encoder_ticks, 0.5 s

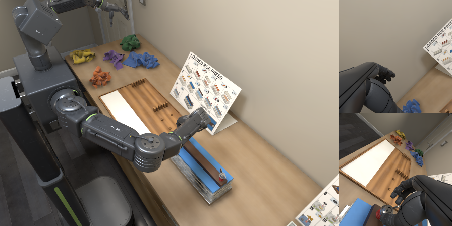R joints 82 67 -97 89 124 -62 -76, 488 -304 188, 0 0 -100, 11 99 0, 31, tips 19 18 104, 20 64 106, 4 59 104, -8 33 55, -18 33 50. L joints 142 78 -120 113 83 -63 32, 513 345 452, 19 -2 -98, -98 9 -20, 81, tips 13 10 103, 18 -89 104, 3 -90 105, -11 -90 102, -24 -88 86. Torso joints 862. Base. Camera 17 -903 1082, 39 59 -71, 84 -55 0
2986,2812,941,3060,3462,1348,1187,31,19,18,104,20,64,106,4,59,104,-8,33,55,-18,33,50,3666,2940,679,3335,2998,1333,2407,81,13,10,103,18,-89,104,3,-90,105,-11,-90,102,-24,-88,86,862,0,0,2048

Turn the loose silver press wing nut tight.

3059,2970,990,3281,3430,1285,1318,81,13,-11,103,20,89,105,6,90,106,-8,33,55,-18,33,50,3665,2938,678,3334,2998,1334,2407,81,13,10,103,18,-89,104,3,-90,105,-11,-90,102,-24,-88,86,862,0,0,2048
